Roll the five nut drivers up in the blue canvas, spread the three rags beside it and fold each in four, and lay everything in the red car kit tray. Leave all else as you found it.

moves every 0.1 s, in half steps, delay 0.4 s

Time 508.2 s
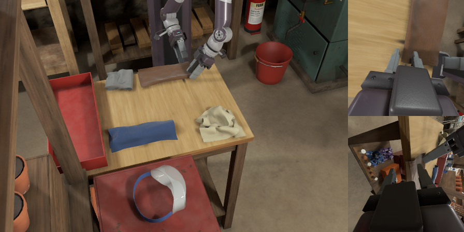C548 R503773580531557424522418447059e504676612 L509770550444582488475497597035e542669601

L496500502
L496502502
hold
L497502503500500500496
L498502506
L498502509500500500492
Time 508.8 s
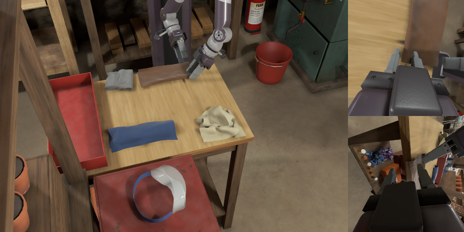C548 R503773580531557424522418447059e504676612 L509770550444582488475497597035e542670601

L498502509500500500495
L498502509500500500494
L498502509
L498502509500500500495
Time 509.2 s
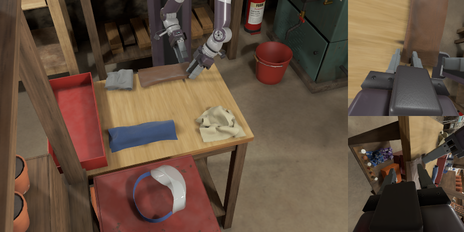C548 R503773580531557424522418447059e504676612 L508771551444582489475497597027e541670601

L498502509
L498502509500500500494
L497502510
L497502510500500500497
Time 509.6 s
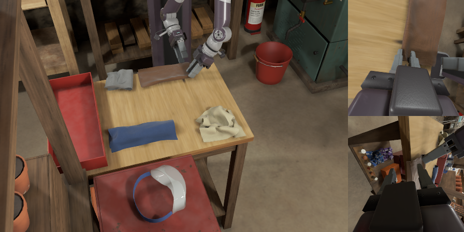C548 R503773580531557424522418447059e504676612 L508770552443582489475496597016e541669602

L497502510
L498502509500500497497
L498502509
L498502509
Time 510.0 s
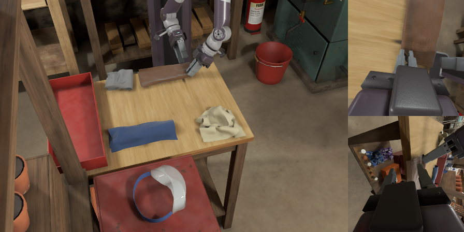C548 R503773580531557424522418447059e504676612 L508770553443581488475496597006e541669602

hold
L498502506502502501497
hold
L499502504500500500500
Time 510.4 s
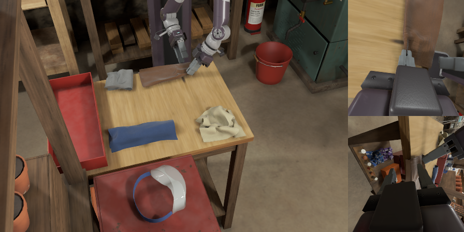C548 R503773580531557424522418447059e504676612 L508770554444582488475497597002e541668602

hold
hold
R502504494 L498504509
R506508487 L497504513
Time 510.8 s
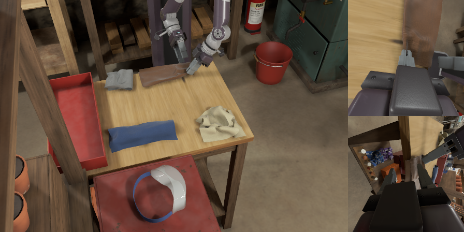C548 R503773580531557424522418447059e504676612 L507770554443582489476497597002e541668602

R508510481 L496504515
R508508478 L496504515
R509504474
R508500472
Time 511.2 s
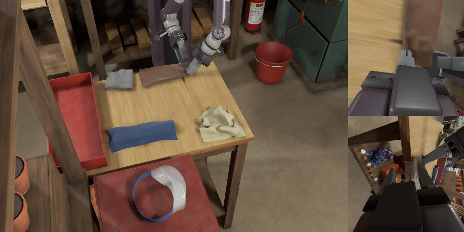C548 R503774579531557424522418447059e504676611 L507770555443582488475497597002e541668603

R505496475
R504494483501500498492
R502492491
R500488500
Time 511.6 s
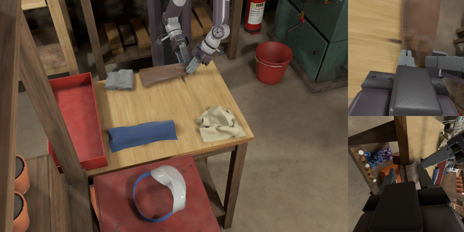C548 R505775573531557424522418447059e502677607 L507770557443582488475497597002e541667603

R499484504500500500492
R498482506
R498484506500500500492
R498486506
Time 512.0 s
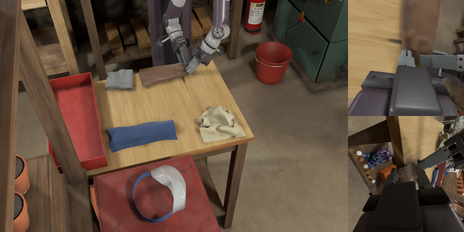C548 R506774570531557424521418447051e500675604 L507770557443582488475497597002e541667603

R496488505499500502492
R497490503
R499492502500500500492
hold
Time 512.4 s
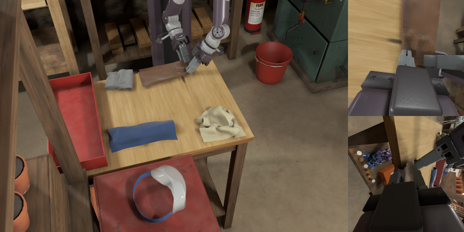C548 R506771571531557424521418447035e500672604 L507770557443582488475497597002e541667603

R499498502500500500492
R499500502
R497502503500500500494
R497502503
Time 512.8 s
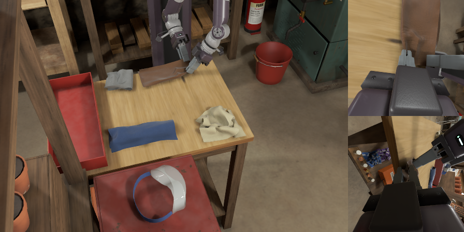C548 R505769571531557424522418447019e500670605 L507770557443582488475497597002e541667603

R499502502500500500497
R500500503
hold
hold
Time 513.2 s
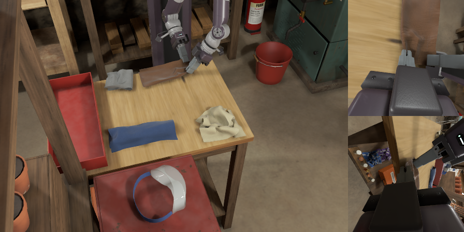C548 R505770571531557424522418447005e500670604 L507770557443582488475497597002e541667603

hold
R497494500501504496500 L496500505503496500500
R494490500502508491500 L495494506506492500500
R493486499502510486500 L492488504507488501500
R491482498503512481500 L490482502507484501500
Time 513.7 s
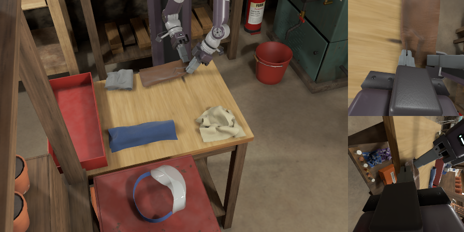C548 R505770571531557424522418447003e500671605 L507770557443582488475497597002e541667603

R490480497504516480500 L490480502510480501500
R488480498505518478500 L492478501512480502500
R488480498505518478500 L492478501513480503500
R487480497504518477500 L489480501513480503500
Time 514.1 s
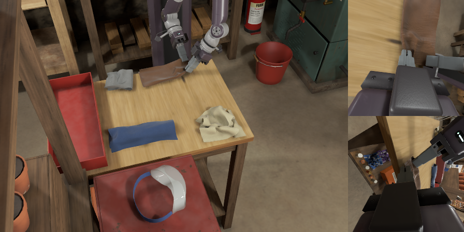C548 R504768571531556423512418444003e500670604 L506769557444582488469493595002e540665603

R487482497504518477500 L487482500513480503500
R486484498504518477500 L487482500515480504500
R483482496504518474500 L486482501516478506500
R483480496504518474500 L484482500513478506500
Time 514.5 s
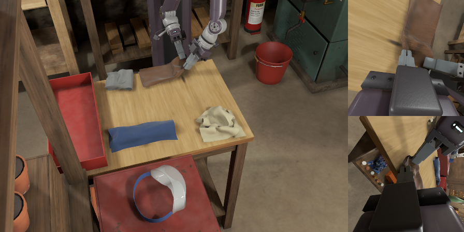C548 R502764570530555422492420441003e498667604 L504765557445582486455484588002e538661604

R481482497505520473500 L483482499513478506500
R480482496503520471500 L483482499515476507500
R480484493503520471500 L482482500518476507500
R478484495503520471500 L483484499518476507500
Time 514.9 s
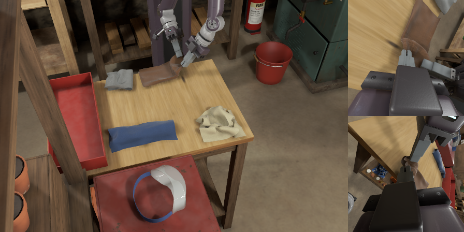C548 R498760569529552420470425441003e496665602 L501761557444582486442474577002e537657603

R480486496505518473500 L483486499516476506500
R481488494505518473500 L483488499515478507500
R483490496505518473500 L483488499516478506500
R481492497504516474500 L483490499516476506500
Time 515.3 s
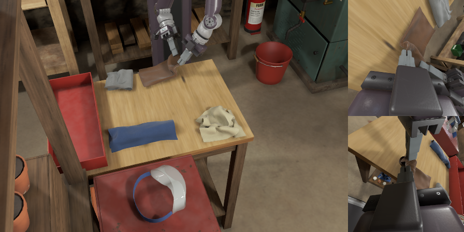C548 R494757568528549417447436445003e493664601 L497758556443581486432463563002e535654603

R483492496505516475500 L484490497516476506500
R481492494505516475500 L486492498516478506500
R483492496505516475500 L486492498516478506500
R481492497504516474500 L484492497517476504500
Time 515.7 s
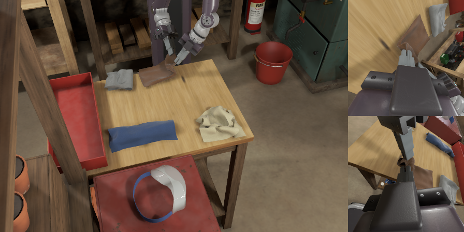C548 R490755567526546415428451451003e489663599 L494755555442580486424453545002e533653603

R481492497505516475500 L484492497517476504500
R483494496504514477500 L486492498516478506500
R488496498503510484500 L492494501510486503500
hold
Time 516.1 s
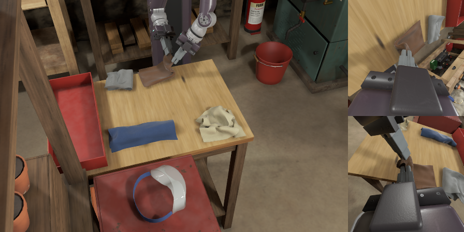C548 R486753565525545414415467458003e485663596 L490754554441579485420445525002e531652602

R500498503500500500500
hold
hold
hold
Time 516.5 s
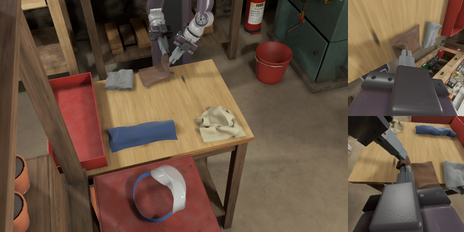C548 R483753564524544413408481465003e481663595 L488753554441579485419442509002e529651602

R502500501
hold
hold
R500498503
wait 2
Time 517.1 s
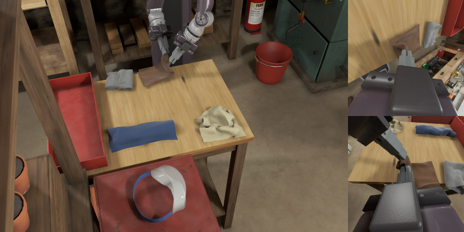C548 R483753564524544413408480465003e481663595 L488753554441579485419442509002e529651602

R493496499503506490500 L494498500507490504500
R486496498505512478500 L486496498515480504500
R481496497505516475500 L481496497517476504500
R481498494505516475500 L481496497517476504500
R483498496506516474500 L484498497516476506500
R483500496506516474500 L484498497517476504500
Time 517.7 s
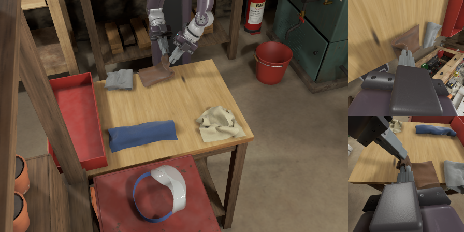C548 R482753564524544413407483466003e480663594 L488753554441579485420441506002e529651601

R480502496506516474500 L483500496517476504500
R480502496508516472500 L481502497517476504500
R480504496508516472500 L481504494517476504500
R483506496508518472500 L481504494517476504500
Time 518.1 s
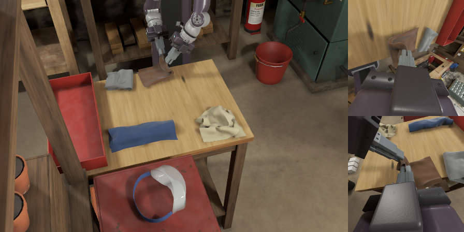C548 R478752563522544413403503477003e476663593 L484753553441579485422439484002e527651601

R483506496506518474500 L481504494519476503500
R483506496506516474500 L481504494517476501500
R481508497506514474500 L481506494516476503500
R481508497506514474500 L481506494516476503500
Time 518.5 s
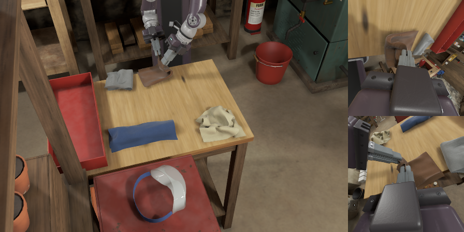C548 R474753562521544413403523489003e470663590 L480753551441580485429441462002e524652600

R483508496505514475500 L482504493516476503500
R484508494505514478500 L484506494516478503500
R484508497507514477500 L483508496517476501500
R484510497507512477500 L483508496517476501500
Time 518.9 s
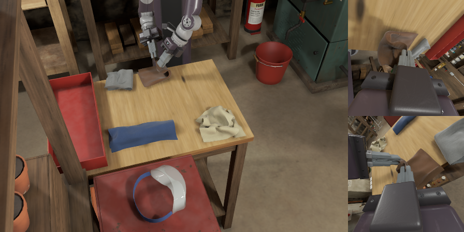C548 R470755560519545413409542502003e464665589 L475755550442580486438446443002e521654599

R483512496507512477500 L481510494516474503500
R481514497507512477500 L480512493516472503500
R483514499508512478500 L480512493516472500500
R484514497507512480500 L481512494516474500500
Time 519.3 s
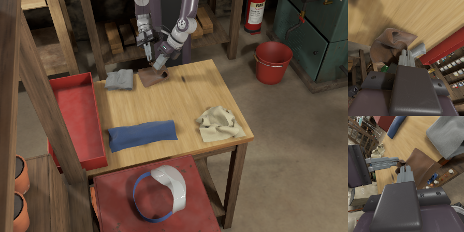C548 R466757559518545413419557513003e459666588 L471757548444582486451453426002e518657599

R487512497507510482500 L484512494513476500500
R488510498504510485500 L487510494510480501500
R490508499505508488500 L490508497507484501500
R494506500502504491500 L493504499506488502500
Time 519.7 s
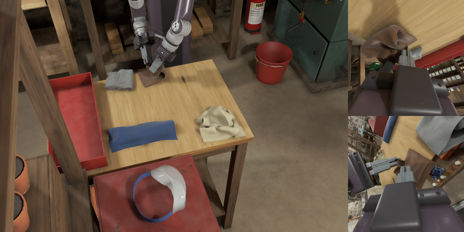C548 R462761558518547414431569523003e452668587 L467760546446583485467463413002e515661599

R499502502501502496500
R500500503 L502498501500498500500
hold
hold
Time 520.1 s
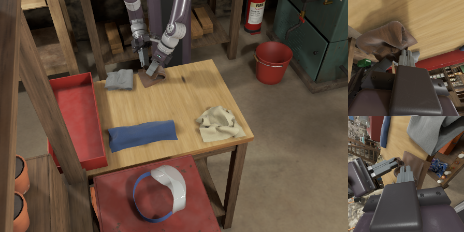C548 R459763557517548414442575530003e448670587 L463763545448584484481471406002e512665599

L500498503
hold
R497500500503502497500 L497500500503496500500
R493506499504504493500 L494504495507488501500
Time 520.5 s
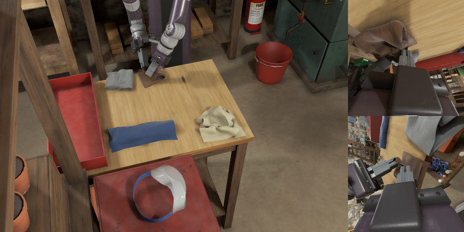C548 R458764557518548414443576531003e447671587 L463763544448584484483472406002e512665599

R486510498502506488500 L489508491509480502500
R481514497504508485500 L486512488510474501500
R481514497504508485500 L485512490510474501500
R486510498505508488500 L488508490509478502500
R492506501505506491500 L492504494506484502500
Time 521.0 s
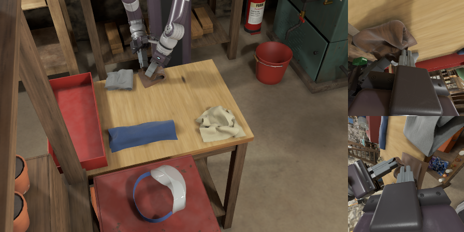C548 R457765556518549415446577533003e446671586 L462764544449585484487474404002e511667599

hold
hold
hold
L501494498500500500510
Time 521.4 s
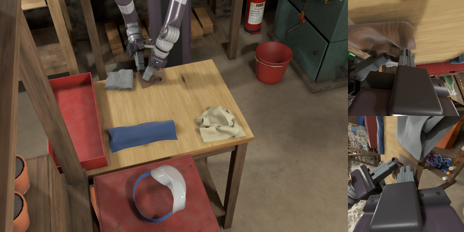C548 R453768555518549415456581538003e440673587 L459767541452586482503482402002e509673600

L501494498500500500516
L502496504
L502496504497500500500
L503494497493500499500
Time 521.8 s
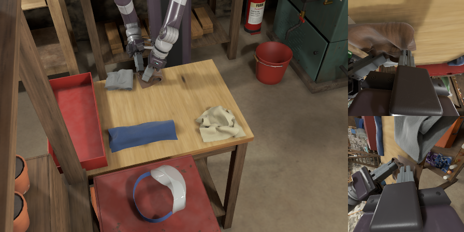C548 R453768555517550415458582539003e440673587 L459767541452586482506483402002e509674600

L505496491488498495500
L506498484484498491500
L507498480481500489500
L508496478481500489500
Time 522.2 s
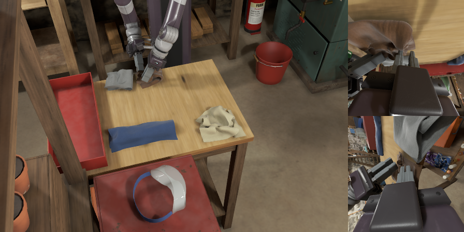C548 R453768555518550415457581540003e440673587 L459766540452586481506482402018e509673600

L510496479484498491500
L510494479486498491500
L510488482491500492500
L512474486494502492500
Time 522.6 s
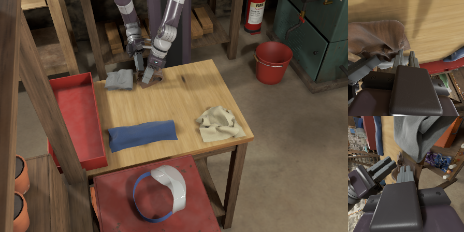C548 R453768555517550415457581539003e440673587 L459766537457586472506471404018e507672601

L516460490495504493500
L518452494498506493500
L517454499498506493500
L513470500
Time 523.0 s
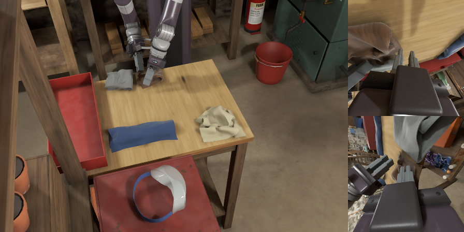C548 R453768555517550415457581539003e440673587 L461765532463585463504462408018e507672601

L506488502
hold
hold
hold
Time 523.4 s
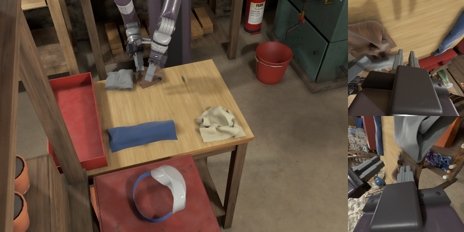C548 R453768555518550415457581539003e440673587 L464756530466586462498459409018e507663600

hold
hold
L505498504
hold
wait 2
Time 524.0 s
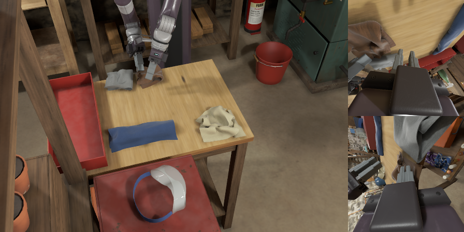C548 R453768555517550415457581539003e440673587 L465755530466586462498459409018e507662600

R498498506501502496500
R495498509502506491500
R491498511503508487500
R490500512504508485500
R490500512505506488500
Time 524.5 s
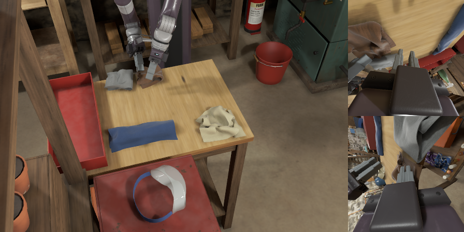C548 R453768555517550415457581539003e440673587 L465755530466586462498459409018e508661600

R494498510502506491500
hold
R500498503501500498500
hold
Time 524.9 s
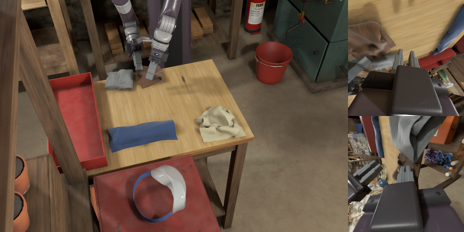C548 R451768557518551416466584543003e436673587 L465755530466586462498459409018e508661600

R502498501
hold
hold
R500496503501502498510
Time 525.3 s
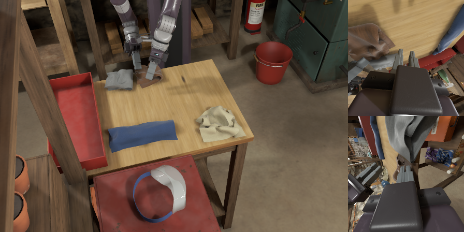C548 R450768558518551416471584545003e435673588 L465755530466586462498459409018e508661600

R500496503504502498515
R502494504507502498500
R502494504510502498500
R499494510511502499500
R496496517516502500500
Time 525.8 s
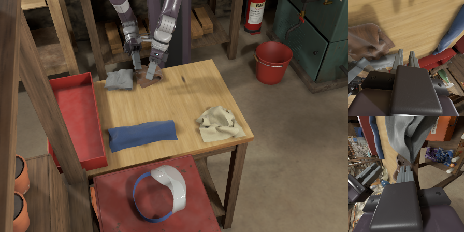C548 R450768558518552416471584546011e435673588 L465755530466586462498459409018e508661600

R494496526518502500500
R493494530521502500500
R493494533521502500500
R493494536521502500500
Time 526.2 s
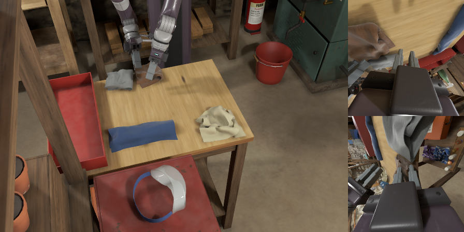C548 R450768559517557420473581552018e435669587 L465755530466586462498459409018e508661600

R493492536520500498500
R493488533517500501500
R497476529512498505500
R503464524506494505500
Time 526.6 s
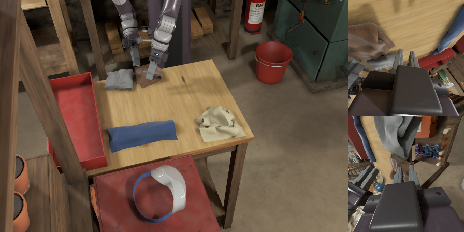C548 R448767565516569429474572564018e433661587 L465755530466586462498459409018e508661600

R507460519503494505500
R507462516502494507500
R505476510
hold
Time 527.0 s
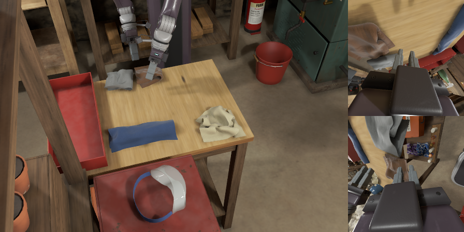C548 R446764572516577438473564572018e431654588 L465755530466586462498459409018e508661600

R502498501500498500500
hold
hold
L502496520505502494496
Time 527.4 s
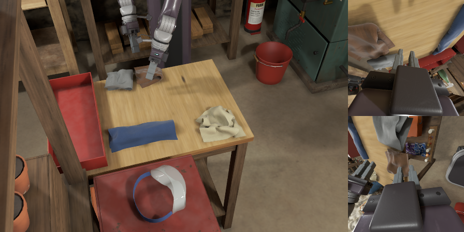C548 R447757575515579440468561572018e433646589 L465755530466586462498459409018e508661600

L502496538511504491492
L501496551516506487496
L501498558521508484497
L502498559523510482500
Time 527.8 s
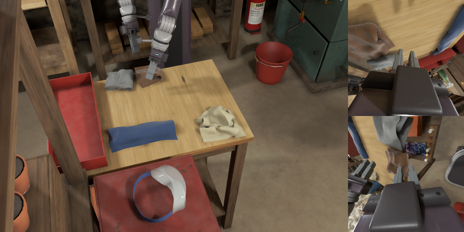C548 R447757575516579441467561572018e432646589 L465755530466586462498459409018e508661600

L503500558520512483500
L502512554520514483500
L501526548521514481500
L503538539517512483500
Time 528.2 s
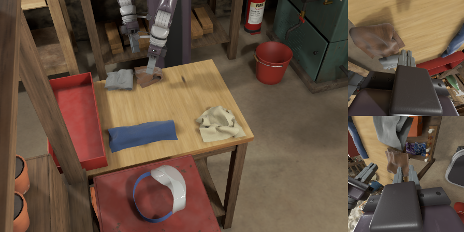C548 R447757575515579440467561572018e432646589 L465755539473593474491470405005e505657601

L503546531514510486500
L502548523508506491500
L502540513502504494500
L502522507
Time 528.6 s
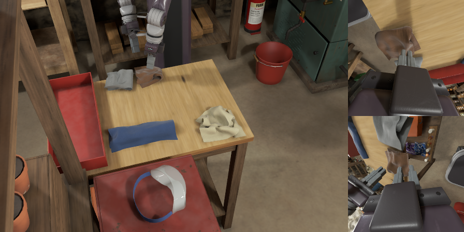C548 R447757575515579440467561572018e432646589 L465758550484598490479487403005e502659603

L502506504500500500500
hold
hold
hold
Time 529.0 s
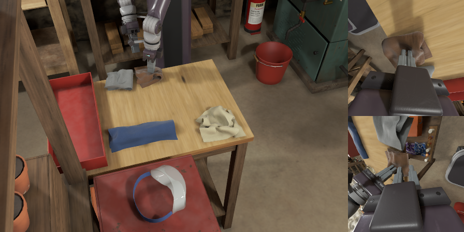C548 R447757575515579441467561572018e432646589 L465768555491600498473496404005e500671604

L502498501
L502500501
hold
L500500503
L500500503
L502502504
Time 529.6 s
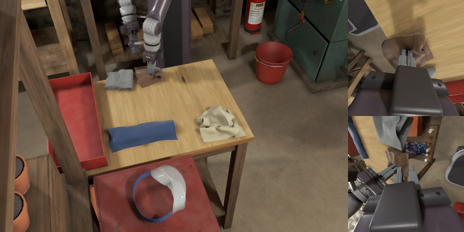C548 R447757575515579441467561572018e432646589 L465769555492600498473496404005e500672604

hold
hold
L502500501500500500497
hold
